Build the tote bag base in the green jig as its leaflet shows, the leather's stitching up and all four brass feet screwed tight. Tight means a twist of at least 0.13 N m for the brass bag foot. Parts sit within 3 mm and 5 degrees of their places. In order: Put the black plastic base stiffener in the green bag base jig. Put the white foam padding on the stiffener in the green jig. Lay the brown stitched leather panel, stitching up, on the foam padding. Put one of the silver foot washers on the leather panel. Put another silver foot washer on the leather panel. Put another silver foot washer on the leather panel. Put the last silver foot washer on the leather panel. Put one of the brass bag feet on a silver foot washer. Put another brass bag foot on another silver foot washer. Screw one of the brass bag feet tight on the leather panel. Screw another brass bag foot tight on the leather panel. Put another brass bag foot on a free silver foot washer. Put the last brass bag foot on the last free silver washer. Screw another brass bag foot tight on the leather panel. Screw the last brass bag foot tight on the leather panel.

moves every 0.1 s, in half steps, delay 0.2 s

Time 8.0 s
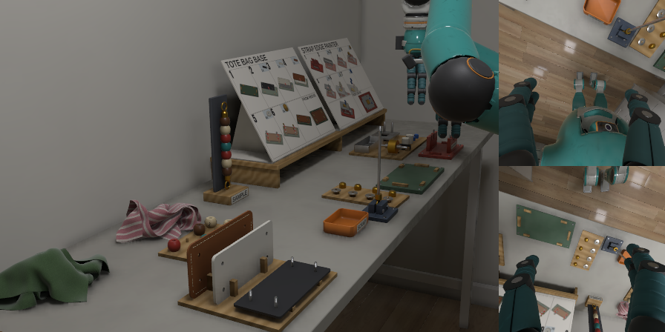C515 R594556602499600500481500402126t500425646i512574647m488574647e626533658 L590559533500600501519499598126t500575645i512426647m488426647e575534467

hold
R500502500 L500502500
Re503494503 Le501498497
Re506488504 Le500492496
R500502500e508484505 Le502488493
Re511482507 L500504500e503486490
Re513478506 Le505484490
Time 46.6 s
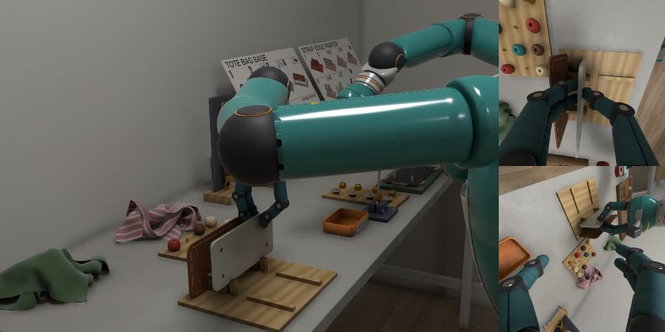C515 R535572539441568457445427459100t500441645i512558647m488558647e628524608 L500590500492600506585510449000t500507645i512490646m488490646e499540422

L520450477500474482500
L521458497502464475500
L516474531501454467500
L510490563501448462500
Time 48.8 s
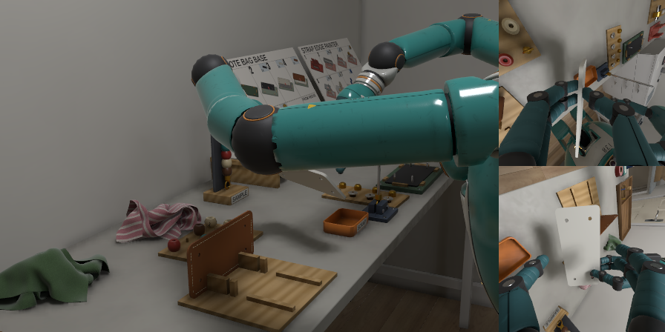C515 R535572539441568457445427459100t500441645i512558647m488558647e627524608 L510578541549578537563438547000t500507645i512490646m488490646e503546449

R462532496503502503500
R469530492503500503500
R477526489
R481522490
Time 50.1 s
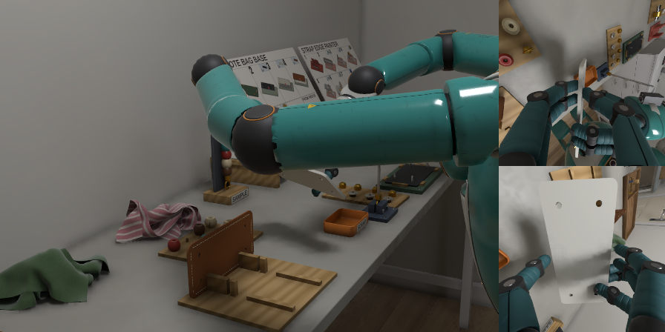C515 R523583536440568458447427457090t500447645i512554647m488554647e615532606 L510578541549578537563438547000t500507645i512490646m488490646e503546449

Ri500495500m500495500
Rt500503500i500495500m500495500
Rt500504500i500495500m500495500
Rt500501500i500499500m500499500
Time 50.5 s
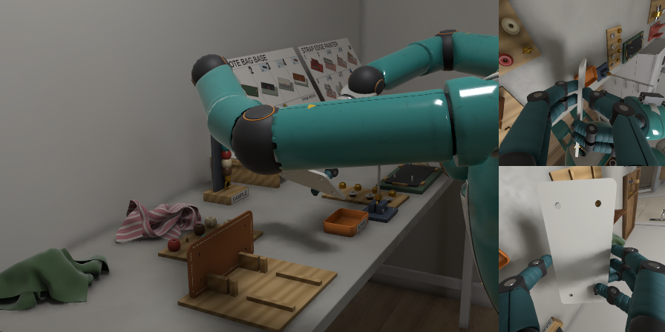C515 R523583536440568458447427457084t500448645i512548647m488549647e615532606 L510578541549578537563438547000t500507645i512490646m488490646e503546449

Rt500502500i500498500m500498500
Rt500505501i500496500m500496500
hold
Rt500507500i500494500m500494500
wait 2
L500498500t500495498i500505498m500505498
L499498498t500500501i500501500m500501500
L497496500t500501500i500498500m500498500
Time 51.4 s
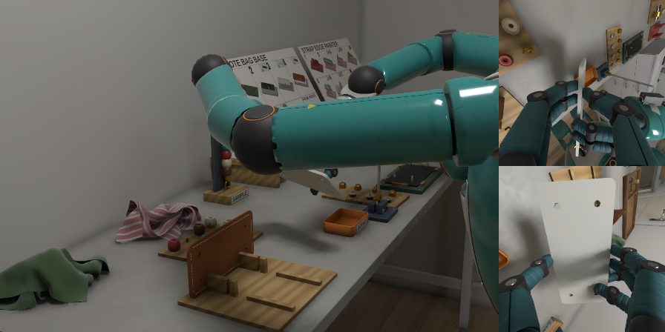C515 R523583536440568458447427457081t500449645i512547647m488548647e615532606 L510578541549578537563438547000t500507645i512490646m488490646e503546449

L496496498t500502499i500497500m500497500
L499496498t500503499i500496500m500496500
L497494497t500510500i500492500m500492500
L492488494t500510500m500494500
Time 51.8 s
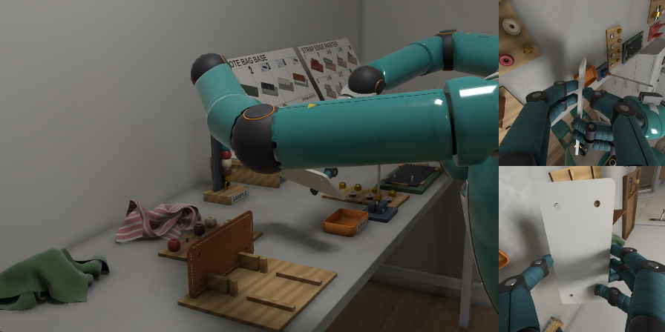C515 R523583536440568458447427457081t500449645i512547647m488548647e615532606 L509577541549578537563438547005t500510645i512488646m488488646e503546449

R501498502 L485480489t500508500m500495500
R506490510500504497500 L480470480m500498500
R517476522502508493500 L474464470498504501500
R534456542501516489500 L477476462499522514500
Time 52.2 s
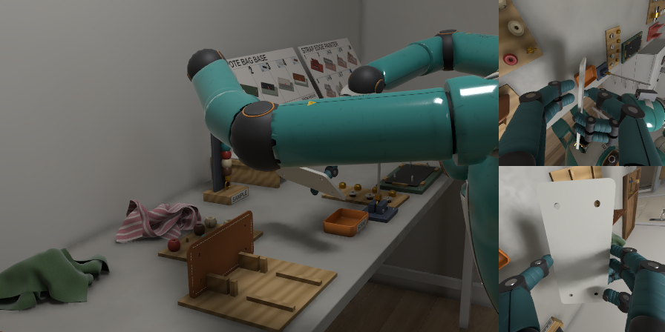C515 R523583536440569458447427457081t500449645i512547647m488547647e616532606 L507574539549578538563438547022t500520645i512481646m488481646e502543447

R548440561501522483500e562442507 L483494456498544528500
R556430573500526479500e576432505 L489508448497562540500
R560424578500528476500 L490516437497572545500
R564428579500530476500 L490522434496574546500
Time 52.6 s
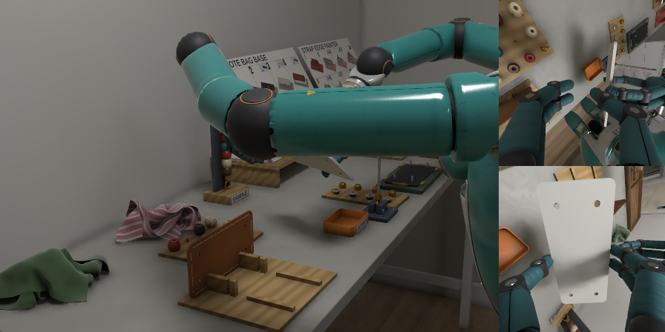C515 R532572547442575467434433465081t500449645i512547647m488547647e629520608 L502570530545585526580449531024t500521645i512480646m488480646e501538446

R566432584502530475500 L489522435496576546500
R569442591502532475500 L485530428494574545500t500497499i500503499m500503499e492484451
R571452592502534475500 L481536421496566541500t500498500i500502500m500502500
R573464595502534472500 L483530435498550531500t500496499i500503499m500503499
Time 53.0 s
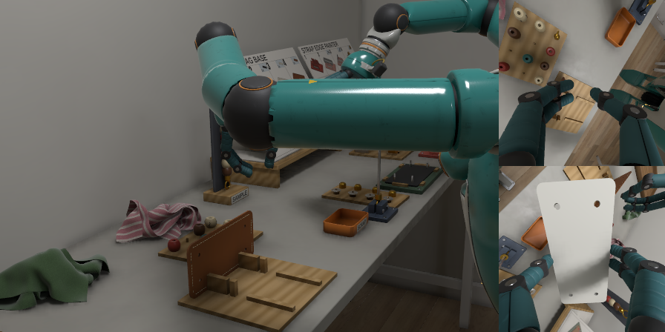C515 R546557565450584479418446482081t500449645i512547647m488547647e646511606 L499575516520598505596481480023t500521645i512480646m488480646e500535438

R575476597500536470500 L488520460499534520500t500492497i500506498m500506498
R576494601500536470500 L493510483498518510500t500499500i500501500m500501500
R577510603502536472500 L499504496t500503501i500498501m500498501
R574530600502534472500 Lt500505502
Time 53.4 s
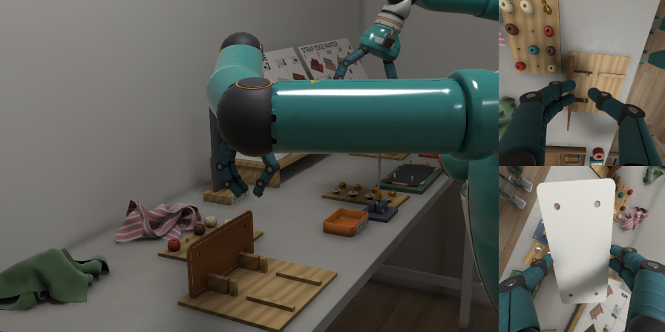C515 R563550585463593491407464505081t500449645i512547647m488547647e658509604 L495581503500600500586500449012t500514643i512485645m488485645e499535429

R572544594502532475500
R568560589501526480500
R564570585502520485500
R562580579501518486500
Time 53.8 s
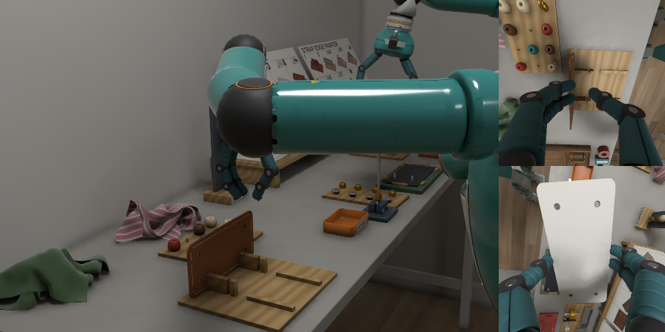C515 R580558606480598498406482528081t500449645i512547647m488547647e666510601 L495581503500600500586500448019t500519645i512482646m488483646e499535429

R559588573502516487500
R555592572502516487500
R554590570502516487500
R549584561501514489500
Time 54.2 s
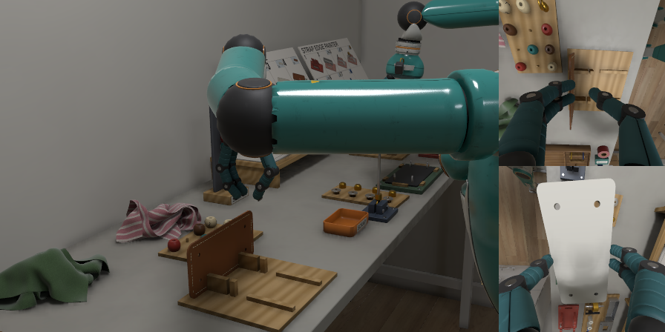C515 R594576623490600500409491540081t500449645i512547647m488547647e670512600 L495581503500600500586500448020t500519645i512482646m488482646e499535429

R541574552501512492500
R530558537502508493500
R518546524502506496500
R511544512
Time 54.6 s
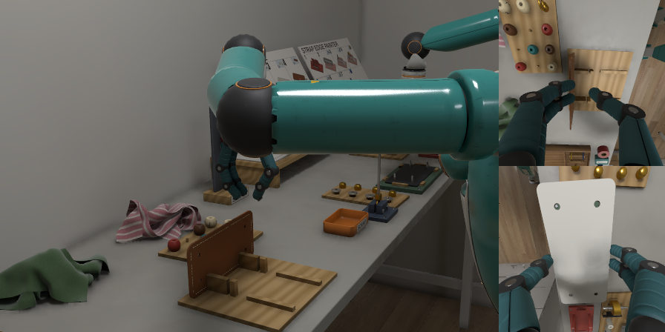C515 R604593636498600500413498549081t500449645i512547647m488547647e668515602 L495581503500600500586500448020t500519645i512482646m488482646e499535429

R505544506
R501538502
R500532500
R500518500
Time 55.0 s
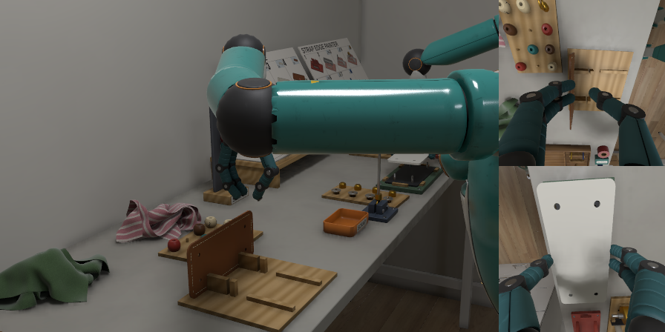C515 R606602638499600501414499551081t500449645i512547647m488547647e666517603 L495581503500600500586500448020t500519645i512482646m488482646e499535429

hold
Re496490498
hold
hold
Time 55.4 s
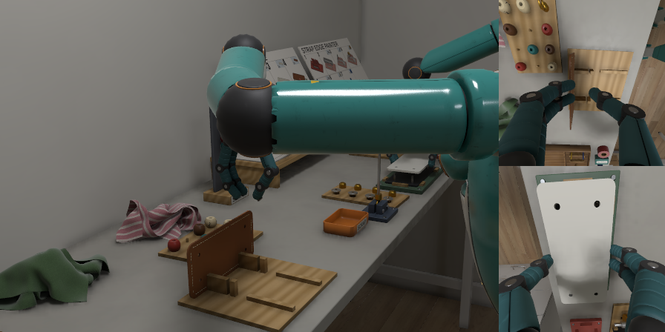C515 R606606638499600501414499551081t500449645i512547647m488547647e665517604 L495581503500600500586500448020t500519645i512482646m488482646e499534429

hold
hold
hold
R500502500
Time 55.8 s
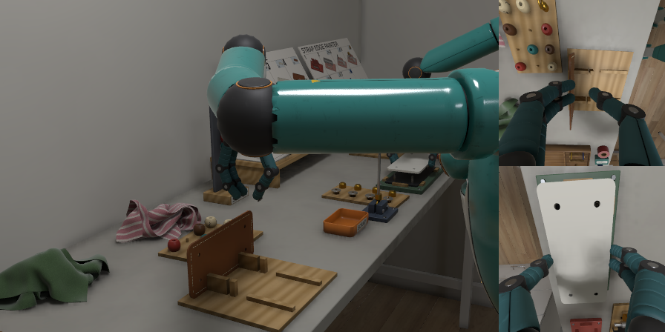C515 R606606638499600501414499551081t500449645i512547647m488547647e665517604 L495581503500600500586500448020t500519645i512482646m488482646e499534429

R497506500
R494508500497502500500
R496510501
R498510501
R500510500
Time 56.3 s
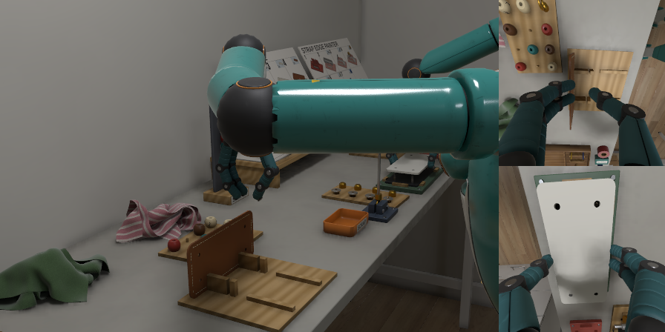C515 R605607638499600500414500552081t500449645i512547647m488547647e663517604 L495581503500600500586500448020t500519645i512482646m488482646e499534429

R500510500
R500512500
R500512500
R500510500
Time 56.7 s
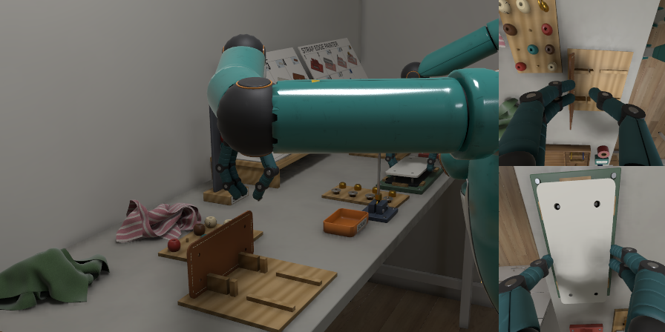C515 R605609638499600500414500552081t500449645i512547647m488547647e663518605 L495581503500600500586500448020t500519645i512482646m488482646e499534429

R500510500
R500510500
R500506500
R500502500
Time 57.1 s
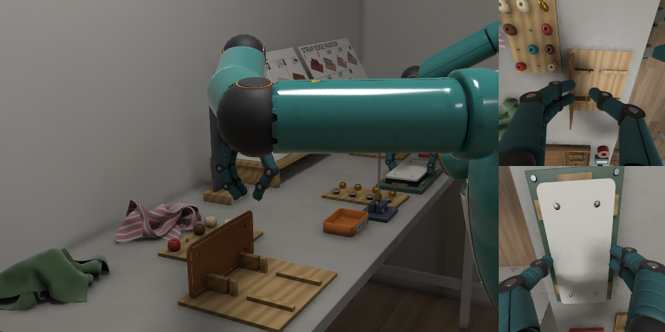C515 R605612638499600500414500552081t500449645i512547647m488547647e662519605 L495581503500600500586500448020t500519645i512482646m488482646e499534429

Rt500503500i500497500m500497500
Rt500499500i500500501m500500501
Rt500499500i500502500m500502500
Rt500498500i500503500m500503500
Rt500496500i500504500m500504500
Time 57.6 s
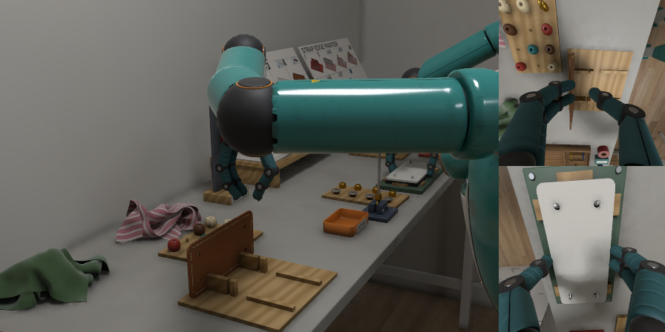C515 R605612638499600500414500551083t500448645i512548647m488548647e662519605 L495581503500600500586500448020t500519645i512482646m488482646e499534429

Rt500493500i500508500m500508500
Ri500508500m500508500
hold
Rt500499500
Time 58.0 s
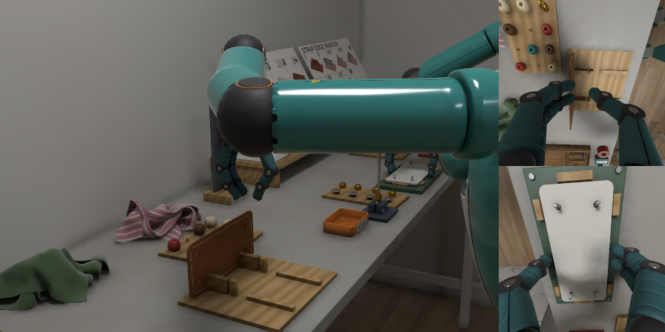C515 R605612638499600500414500551095t500443645i512554647m488554647e662519605 L495581503500600500586500448020t500519645i512482646m488482646e499534429

hold
hold
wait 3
R500484500 L490512504
R499466498t500496500i500504500m500504500 L480526510
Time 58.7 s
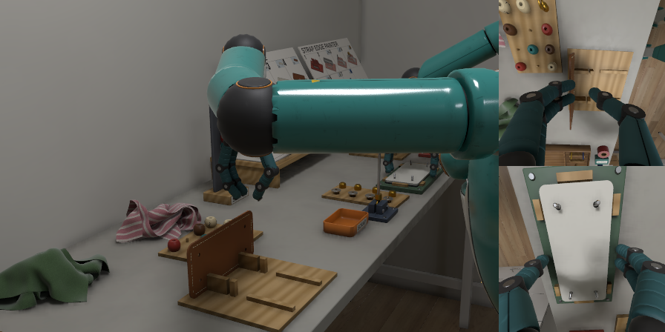C515 R605612638499600500414500552100t500441645i512558647m488558647e662519605 L495581503500600500586500448020t500519645i512482646m488482646e499534429

R494450490500498503500t500494500i500506500m500506500 L477538513
R488440474501494504500 L478544514
R475430450502490509500 L485542510
R462426427501486513500 L493538504
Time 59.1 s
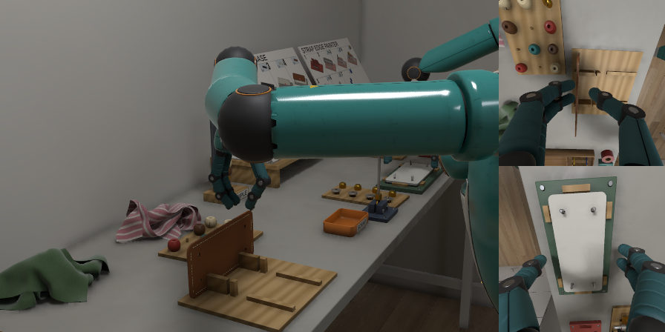C515 R604602636497600500413498550110t500436645i512563647m488563647e666516603 L491588506500600500586500449020t500519645i512482646m488482646e499538431

R457424415502484514500 L498532501
R457424412502482514500 L500528500t500497500i500503500m500503500
R456422411500482516500 L500516500t500496500i500504500m500504500
R453422411499482514500 Lt500496500i500504500m500504500
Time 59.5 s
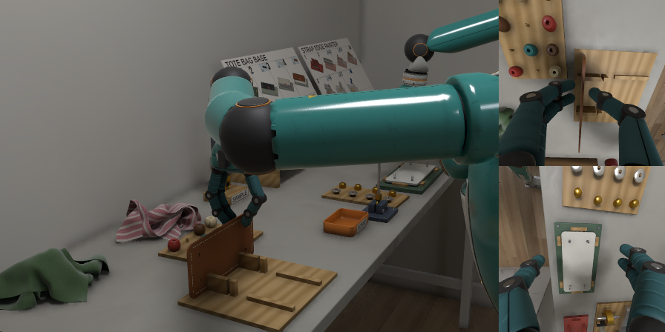C515 R595586618487599502409487539112t500435645i512564647m488564647e672511599 L490596506500600500586500449019t500519645i512483646m488483646e499542432

R452424409500482516500 Lt500496500i500504500m500504500
R452430406500482516500 Lt500496500i500504500m500504500
R452438403500482516500 Lt500496500i500504500m500504500
R448444399502480517500 Lt500496500i500504500m500504500
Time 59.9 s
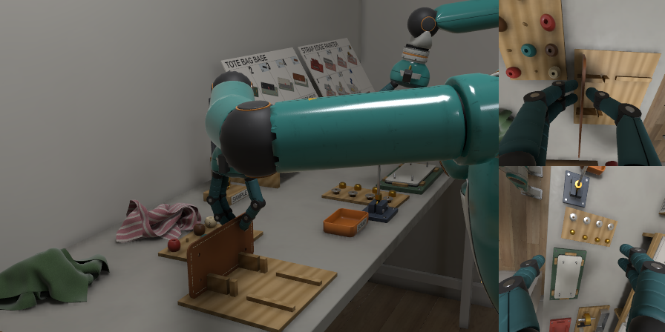C515 R584570598475597501407476526112t500435645i512564647m488564647e672509598 L490597506500600500586500448009t500513645i512488646m488488646e500542432

R446454396500478518500 Lt500496500i500504500m500504500
R445464392500478518500 Lt500496500i500504500m500504500
R443476390502478520500 Lt500500501i500505500m500505500
R443484390502478520500e421492516 Lt500498499i500502499m500502499
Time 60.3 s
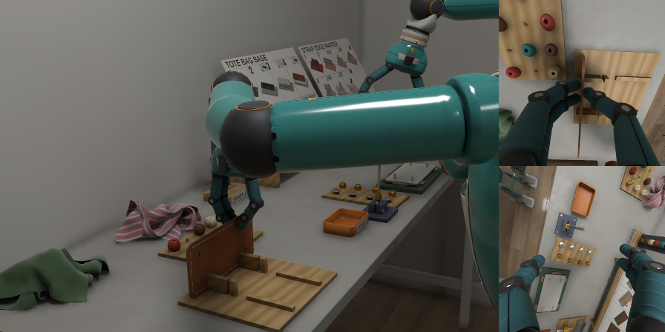C515 R572559576463593498408464511112t500435645i512564647m488564647e663509602 L490596506500600500586500449001t500509646i512491647m488492647e500542432

R445492389502478520500 Lt500492496i500504497m500504497
R445498392502478520500 Lt500487493i500507496m500507496
R456502414502482517500 Lt500487494i500508496m500508496
R471502440501486513500 L500500500m500509496
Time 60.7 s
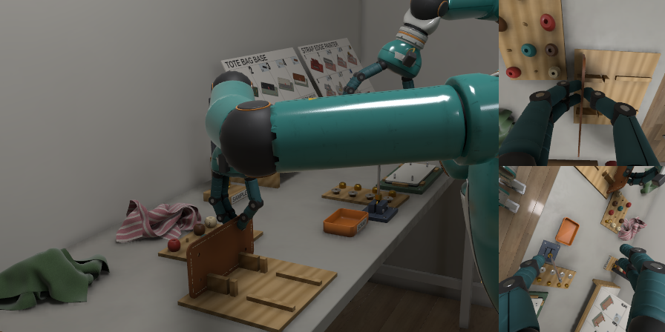C515 R559557552451587493413450495112t500435645i512564647m488564647e643508605 L490597506500600500586500448000t500508645i512492646m488493646e500542432

R477502453501486510500e438544509 Lt500489495
R476502455501488510500e417592515
R472504450499490511500e402606504
R459502427501492510500e378570479
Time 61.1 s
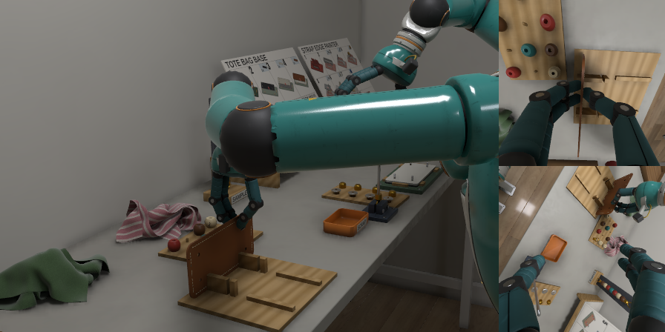C515 R553557540445583488419444486112t500435645i512564647m488564647e627518607 L490597506500600500586500448000t500508645i512493646m488493646e499542432

R448506399501492507500
R446510393501494504500
R452514403501496504500
R465510433
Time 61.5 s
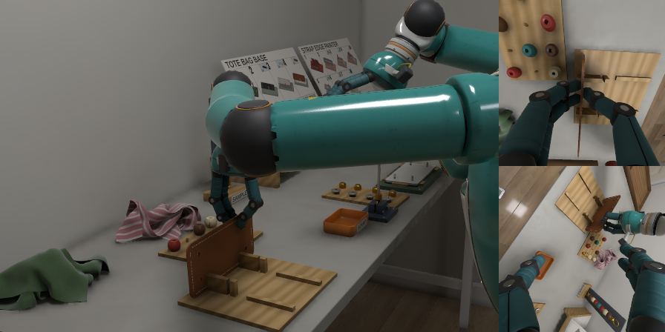C515 R542558521441580485423439481112t500435645i512564647m488564647e599528598 L490597506500600500586500449000t500508645i512493646m488493646e500542432

R480506459
R491502481
hold
hold
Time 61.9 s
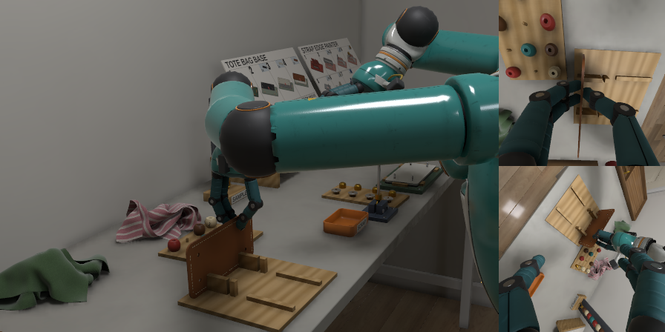C515 R536560510440579485424438481112t500435645i512564647m488564647e587528590 L490597506500600500586500449000t500508645i512493646m488493646e500542432

hold
hold
L500486500
L500472500
L500458500
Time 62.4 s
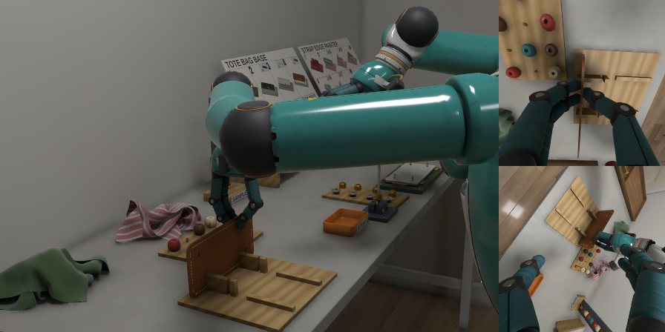C515 R536560510440579485424438481112t500435645i512564647m488564647e587529590 L490596506500600500586500449000t500508645i512493646m488493646e499541432

L502452496
L508448488500496497500
L517448480499494493500
L529448472497490487500
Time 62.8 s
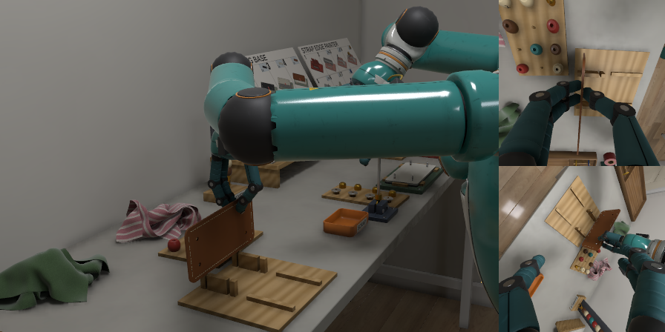C515 R536560510440579485424438481112t500435645i512564647m488564647e587529590 L491586505501600500586499449000t500508645i512493646m488493646e499537431

L540450473496486480500e500472482
L537462491496476469500e500474500
L530474516494468460500e500490524
L525482537492462451500
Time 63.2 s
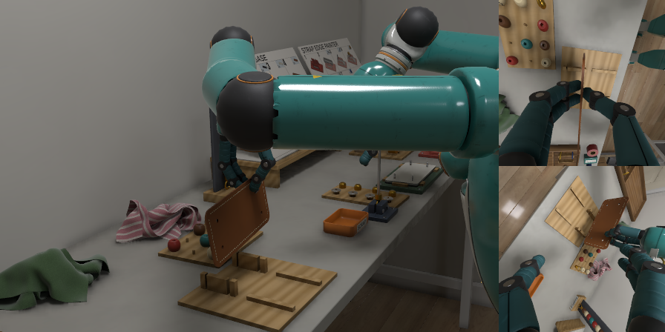C515 R537560510440579485424438481112t500435645i512564647m488564647e587529590 L498575501516599499590485460000t500508645i512493646m488493646e499531428

L525486547492462448500
L528484553493460450500
L529488557493460450500
L530488559493460450500
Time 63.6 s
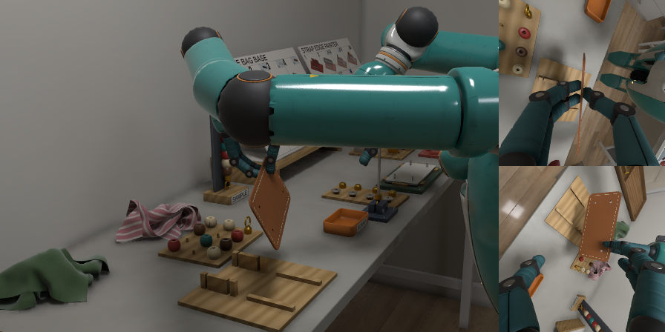C515 R536560510440579485424438481112t500435645i512564647m488564647e587529590 L505571510550586503586450488000t500508645i512493646m488493646e500534438

L529488554493462450500
L524490543495470461500
L515494529497478473500
L508498515
